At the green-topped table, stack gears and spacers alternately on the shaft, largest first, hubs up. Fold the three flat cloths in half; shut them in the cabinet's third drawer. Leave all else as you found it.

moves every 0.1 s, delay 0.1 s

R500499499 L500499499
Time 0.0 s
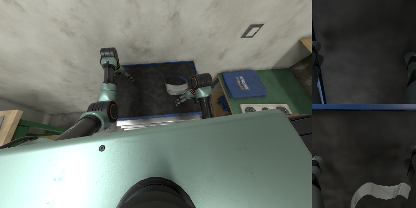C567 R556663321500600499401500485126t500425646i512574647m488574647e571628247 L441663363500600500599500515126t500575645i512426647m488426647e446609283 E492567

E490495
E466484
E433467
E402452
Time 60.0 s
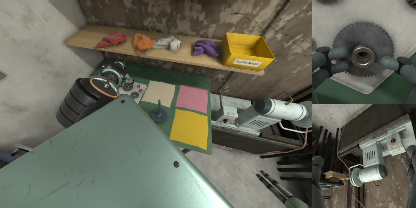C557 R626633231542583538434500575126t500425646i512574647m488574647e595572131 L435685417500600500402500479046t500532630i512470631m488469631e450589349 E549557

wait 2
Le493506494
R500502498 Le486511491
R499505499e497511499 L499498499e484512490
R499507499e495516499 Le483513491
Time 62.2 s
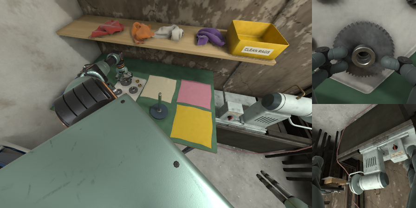C557 R626634231542583538434500575126t500425646i512574647m488574647e595572131 L435668417500600500402500479046t500533630i512469631m488469631e429588341 E549557

L499505499501501500500
L500505499
L500504499
L500502499
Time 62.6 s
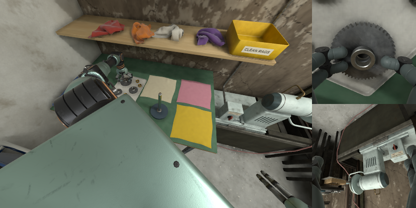C557 R626634231542583538434500575126t500425646i512574647m488574647e595572131 L435669417500600500402500480046t500533630i512469631m488469631e430588341 E549557

hold
Li500499500
L499500499
hold
L499501499i500499500
L500502499
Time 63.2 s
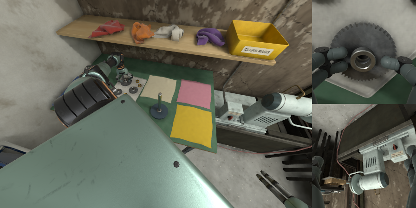C557 R626634231542583538434500575126t500425646i512574647m488574647e595572131 L434670417500600501402500480046t500533630i512469631m488469631e430589341 E549557

hold
hold
Lt500496500i500505500m500505500
hold
Lt500495500
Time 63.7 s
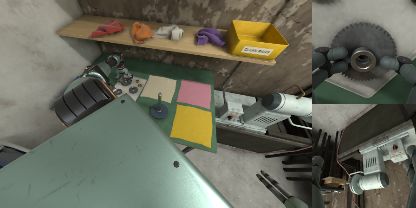C557 R626634231542583538434500575126t500425646i512574647m488574647e595572131 L435670417500600501402500480043t500531629i512471630m488470630e430589341 E549557

Lt500495500i500505500m500505500
Lm500505500
Lt500497500i500504500
L499501499i500504501m500504501
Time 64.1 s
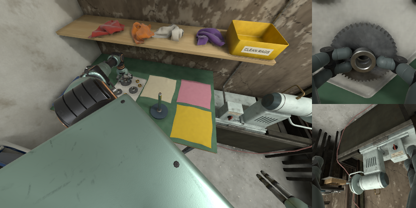C557 R626634231542583538434500575126t500425646i512574647m488574647e595572131 L435670417500600501402500480033t500526629i512476630m488476630e430589341 E549557

Lt500497501i500504501m500499501
Lt500500499i500501500m500501500
Lt500494497i500505498m500506498
Lt500488494i500510495m500511495
Lt500487494i500511495m500512495
Lt500486494i500512495m500513495
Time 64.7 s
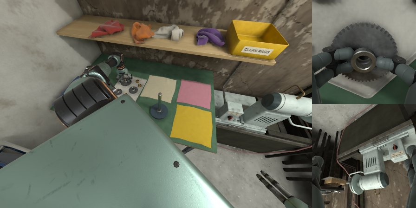C557 R626634231542583538434500575126t500425646i512574647m488574647e595572131 L435670417500600501402500480028t500524628i512479630m488478630e430589341 E549557

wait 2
L499498499
L499497499
L499495499
L499493499
L499491499
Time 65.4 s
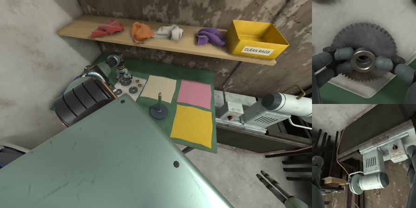C557 R626634231542583537434500575126t500425646i512574647m488574647e595572130 L435670417500600500402500480028t500523629i512479630m488478630e430589340 E549557

L500491499
L500491499
L500492499
L500491499
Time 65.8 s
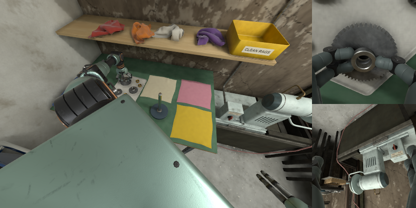C557 R626633231542583538434500575126t500425646i512574647m488574647e596572130 L435668417500600500402500480028t500524629i512479630m488478631e429588340 E549557

hold
hold
hold
hold
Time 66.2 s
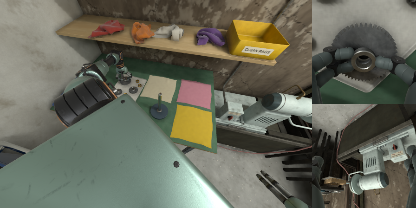C557 R626633231542583537434500575126t500425646i512574647m488574647e595572130 L435667417500600500402500480028t500524629i512479630m488478631e428587340 E549557

hold
L500496498
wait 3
L500490496
L501485494
L500484493
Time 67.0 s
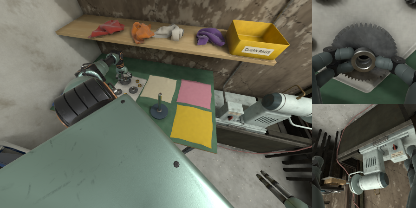C557 R626634231542583537434500575126t500425646i512574647m488574647e595572130 L435666416500600500402500480028t500524629i512479630m488478631e426586339 E549557

L501485492
L505488487500501501500
L508491480500503500500
L508494480500504500500
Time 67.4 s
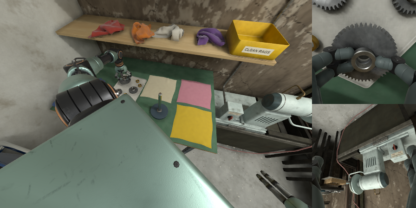C557 R626633231542583537434500575126t500425646i512574647m488574647e596572130 L436662413499600501402499480028t500524629i512479630m488479631e420578338 E549557

L506494483500503500500
L506494485499502499500
L506495488499502500500e510463514
L505496494e509478510
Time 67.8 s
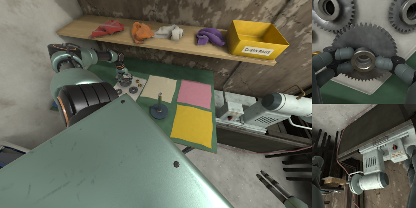C557 R626633231542583538434500575126t500425646i512574647m488574647e596572130 L439661406500600500401500485027t500523629i512479630m488479631e416562341 E549557

Le505491505
hold
hold
L499497498
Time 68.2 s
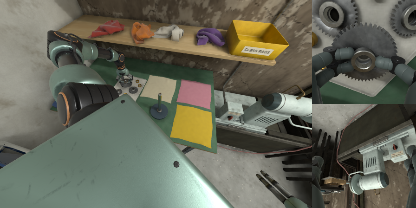C557 R626634231542583537434500575126t500425646i512574647m488574647e595573130 L440661404499600500401499486027t500523629i512479630m488479631e418556343 E549557

hold
hold
Le503497503
R500499498 Le509489507
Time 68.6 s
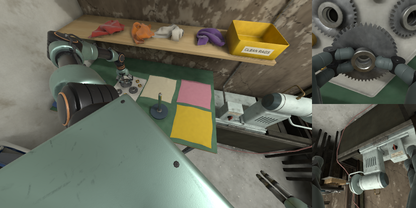C557 R626634231542583537434500575126t500425646i512574647m488574647e595573130 L440661404499600500401499486027t500523629i512479630m488479631e418556343 E549557

R500497498 Le513484510
R500495498 Le518479513
R500495498e501493500 Le516482511
R500494498e502492500 Le515487509
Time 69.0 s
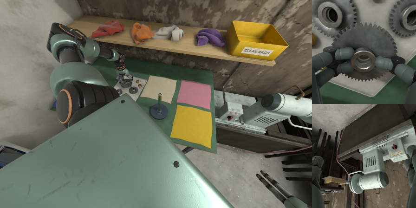C557 R626634231542583538434500575126t500425646i512574647m488574647e595573130 L440662404499600500401499486027t500523629i512479630m488479631e423551346 E549557

R500493498e501493500 Li500512494m500514493e512489507
R500492498e500493500 Le516487509
R500493497e499493500 Le514489508
R500493497e500494500 Le514492506
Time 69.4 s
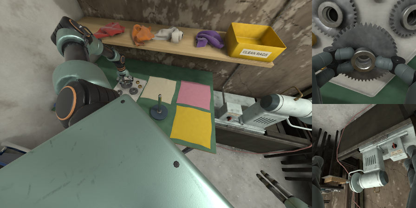C557 R626633231542582538434500575126t500425646i512574647m488574647e595572130 L440665404499600500401499486027t500524629i512479630m488479631e428549350 E549557

R500493498e500495500
R500494498e500496500 Le509495505
R500496498e500497500
Re500498500
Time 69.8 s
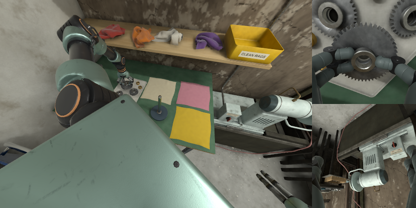C557 R626633231542583538434500575126t500425646i512574647m488574647e595572130 L439667404499600500401499486027t500524629i512479630m488479631e433549352 E549557

R500499497
Re499500500
hold
hold
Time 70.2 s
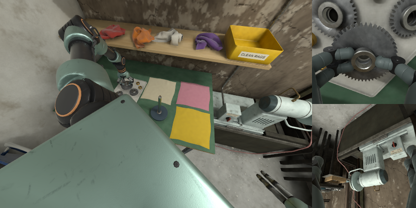C557 R626634231542583537434500575126t500425646i512574647m488574647e595572130 L440668404499600500401499486027t500524629i512479630m488479631e434549352 E549557

hold
L510494493500505499500
R500499498 L519492487500510499500
L523491485500512500500
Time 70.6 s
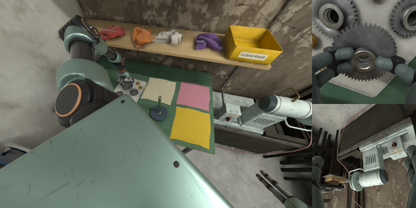C557 R626634231542583537434500575126t500425646i512574647m488574647e595572130 L441668403500600500401500489027t500524629i512479630m488479631e432548352 E549557

L523491484500512500500
L523491485500512499500
L521492487500511499500
L513494491501507500500
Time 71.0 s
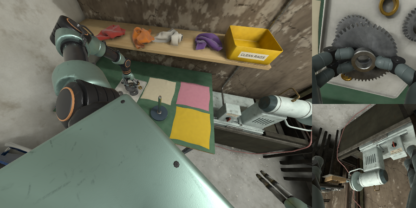C557 R626634231542583538434500575126t500425646i512574647m488574647e595573130 L451665397500600500400500508027t500524629i512479630m488479631e426549349 E549557

hold
hold
L500497499500500499500
hold
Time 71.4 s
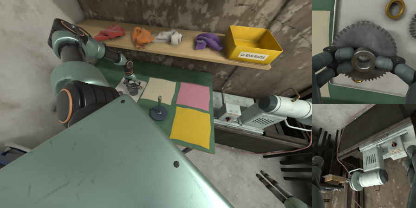C557 R626634231542583538434500575126t500425646i512574647m488574647e595573130 L455665395500600500401500514027t500524629i512479630m488479631e424550347 E549557

hold
hold
R500497498e501496500 L500493499e507493504
R500491498e501491500 L500488499e502491501
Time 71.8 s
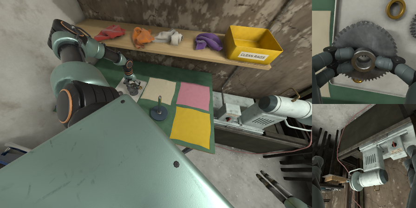C557 R626634231542583538434500575126t500425646i512574647m488574647e595573130 L455665395501600500401501514027t500524629i512479630m488479631e423550347 E549557

R500486498e501487500 L500483499e498488499
R500481498e501482500 L500478498500500500500e499483500
R500476497e506469501 L500473499e493484496
R500473497e514451504 L500470498e482497488
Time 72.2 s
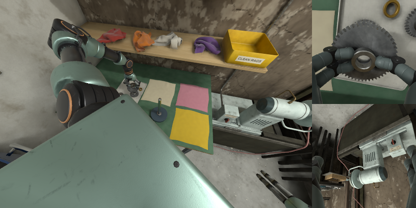C557 R626633231542582538434500575126t500425646i512574647m488574647e595573130 L455664395501600500401501514027t500524629i512479630m488479631e424551347 E549557

R499474498e511457504 L500471498e487493491
R499476498e504470502 L500473498e497483497
R500478497e500479500 L500475499e501477501
R501478497e498482499 L501475498e502475502
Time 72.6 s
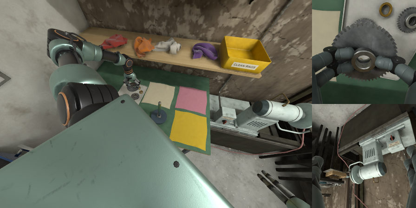C557 R626632231542582538434500575126t500425646i512574647m488574647e599566131 L455663395501600500401501514027t500524629i512479630m488479631e419556344 E549557

R501477497e501477501 L500474498e500479500
R500476497e501476501 L500473499e500478500
R499478498e499481499 L500475499e502475502
R500479498e498483499 L499476498e503475502
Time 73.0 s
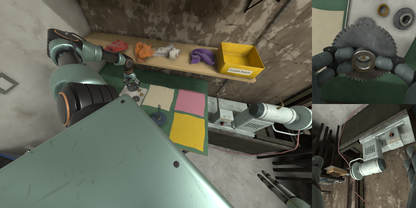C557 R626632231542583537434500575126t500425646i512574647m488574647e599566131 L455663395501600500401501514027t500524629i512479630m488479631e419556344 E549557

R501478497e500479500 L500475498e501477501
R500477497e502474501 L500473498e499480499
R500477497e500479500 L501474498e501477501
R500477497e499481500 L500475499e502476502
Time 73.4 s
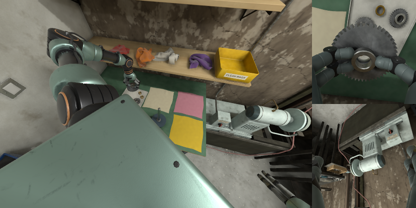C557 R626632231542583537434500575126t500425646i512574647m488574647e599566131 L455663395501600499401501514027t500524629i512479630m488479631e419556344 E549557

R500478497e499482500 L500476498e502476502
R500481498e493493498 L500478498e509468507
R500485498e486508496 L500482498e518463512
R500491497e491506498 L500488499e517475511
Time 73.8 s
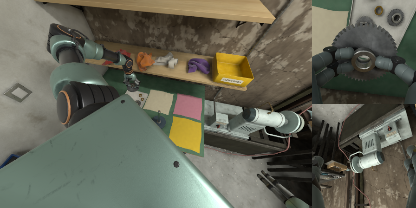C557 R626633231542583538434500575126t500425646i512574647m488574647e597569131 L455664395501600500401501514027t500524629i512479630m488479631e421553345 E549557

Re498500500 L501493499e508491505
Le502500501
Re501500500 Le500501500
Re502499501 Le500501500
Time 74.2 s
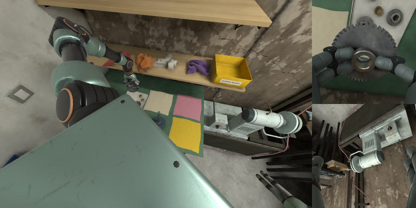C557 R626634231542583538434500575126t500425646i512574647m488574647e594573130 L455665395500600500401501514027t500524629i512479630m488479631e425549348 E549557

Re501500500 Le500501500
Re501500500 Le501501500
Re501500500 Lt500486494m500514492e501500500
Re501500500 Le501500500
Re501501500 Le501500500
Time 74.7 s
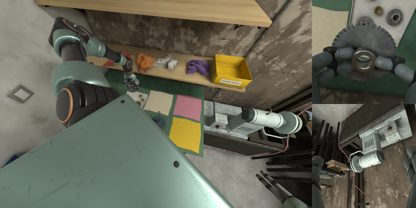C557 R626634231542583538434500575126t500425646i512574647m488574647e595573130 L455665395501600500401501514027t500524629i512479630m488479631e425549348 E549557

Re501501500 Le501500500
Re501501500 Le501500500
Re501501500 Le501501500
Re501501500 L500496498e500502500
L500496497e497504498
Re501500500 L500497495500501500500e494505496
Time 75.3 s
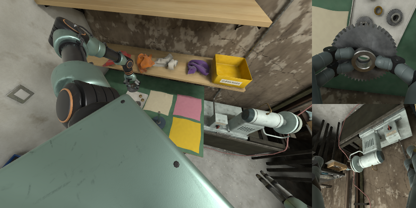C557 R626634231542583538434500575126t500425646i512574647m488574647e595573130 L455665395501600500401501514027t500524630i512479630m488479631e425549348 E549557

L500497494e492509495
L502498493501501500500e489512493
Re501500500 L505499490501502500500e489513492
Re502499500 L506500488500503500500e496506497
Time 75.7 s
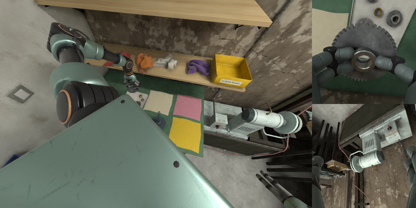C557 R626634231542583538434500575126t500425646i512574647m488574647e595573130 L455665393500600500401500515027t500524630i512479630m488479631e421552345 E549557

Re501500500 L507500490500503500500e508493506
L510501490500503500500e519484513
L515503486500503500500e522484514
L511502484500503500500e506498503
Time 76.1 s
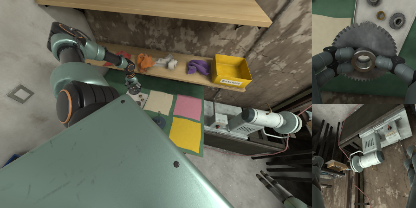C557 R626634231542583538434500575126t500425646i512574647m488574647e595573130 L458667389500600500402500520027t500524630i512479630m488479631e424550347 E549557

L505499486500504500500e485512491
L506492489500505499500e479520486
Re500501500 L506491491e480523485
Re502500500 L506493493500502500500e482530484
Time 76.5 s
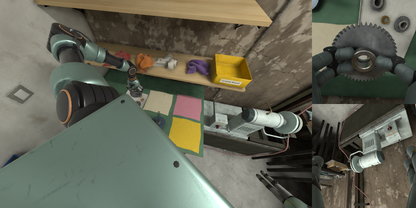C557 R625634231542583537434500575126t500425646i512574647m488574647e594573130 L462667384500600499403500526027t500524630i512479630m488479631e420553345 E549557

L507496493500503500500e491521491
Re500501500 L506497493501504500500e503494504
Re501499500 L504498494501503500500e513477513
L505496495501503500500e506490506
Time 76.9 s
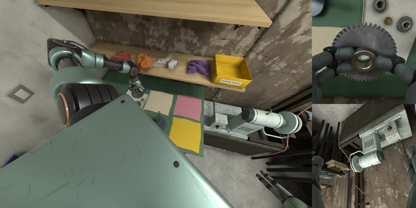C557 R626634231542582538434500575126t500425646i512574647m488574647e595573130 L465667381500600499405500530027t500524630i512479630m488479631e417559341 E549557

Re501500500 L507494495500503500500e494512494
L507494495500503500500e489524489
L507495495e492526490
L508495496501502500500e495524491
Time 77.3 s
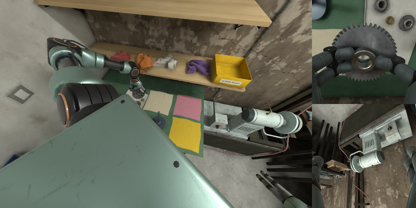C557 R626634231542583537434500575126t500425646i512574647m488574647e595572130 L467666380500600499406500534027t500524630i512479630m488479631e415561340 E549557

Re501501500 L509495497500502499500e497522493
Re501499500 L509495497500502499500e499519494
Re501500500 L507495497501502500500e500513496
Re501501500 L505495497e500509498
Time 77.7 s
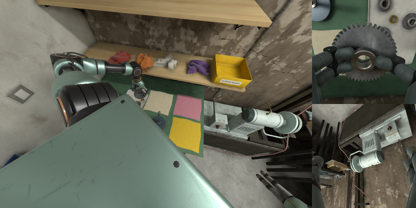C557 R626634231542583538434500575126t500425646i512574647m488574647e595573130 L471665379500600499407500537027t500524630i512479630m488479631e414571336 E549557

Re501501500 L502496498e500505500
Re501500500 Le500501500
Re501501500
hold
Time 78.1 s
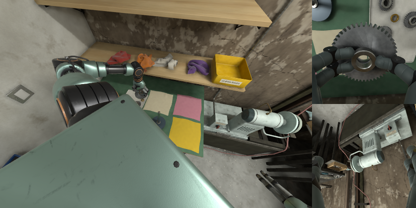C557 R626634231542583538434500575126t500425646i512574647m488574647e595572130 L472665379500600500407500538027t500524630i512479630m488479631e414574335 E549557

hold
L504497492500508500500
L506497486500516500500
L507496484500518500500
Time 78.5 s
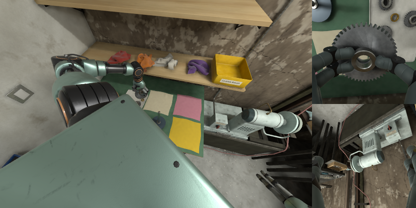C557 R626633231542583537434500575126t500425646i512574647m488574647e595572130 L473665378500600500409500542027t500524630i512479630m488479631e414573336 E549557

L507496485500518500500
L508496485500518500500
L508497484500518500500
L507497484500518500500
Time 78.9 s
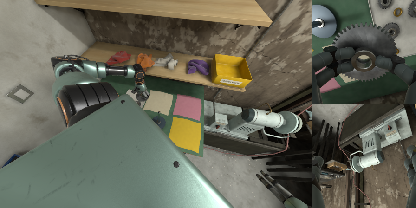C557 R626634231542583538434500575126t500425646i512574647m488574647e595572130 L476664372500600500424500565027t500524630i512479630m488479631e413573335 E549557

L507497485500518500500
L507496485500518500500
L507496485500517499500
L507497485500518500500
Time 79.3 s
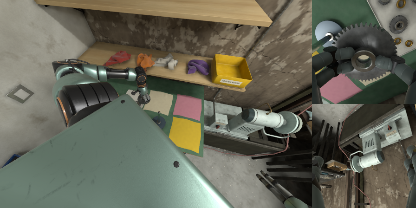C557 R626634231542583538434500575126t500425646i512574647m488574647e595572130 L479664365500600500446500584027t500524630i512479630m488479631e413576334 E549557

L508497485500518500500
L508497485500518500500
L507497484500518500500
L507497484500518500500
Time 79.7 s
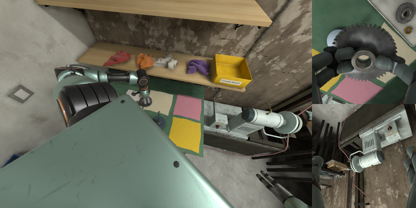C557 R626634231542583538434500575126t500425646i512574647m488574647e595572130 L483664359500600500471500596027t500524630i512479630m488479631e413582330 E549557

L507497485500518500500
L507497485500518500500
L507497486500516500500
L504497491500510499500t500486492i500511495
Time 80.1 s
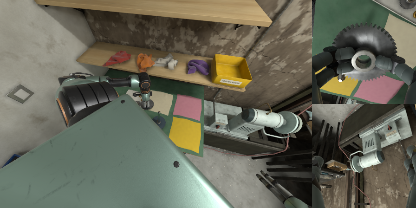C557 R626634231542583538434500575126t500425646i512574647m488574647e595572130 L486664353500600500498500600027t500524630i512479630m488479631e413589326 E549557

L501497496
L500497498
hold
hold
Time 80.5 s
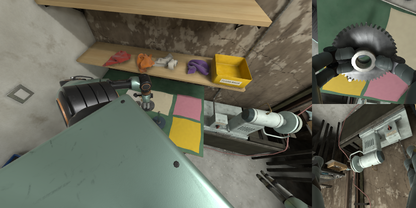C557 R626634231542583538434500575126t500425646i512574647m488574647e595572130 L487664351500600500507500600027t500524630i512479630m488479631e413591325 E549557

hold
hold
L499498499
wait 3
L509498494
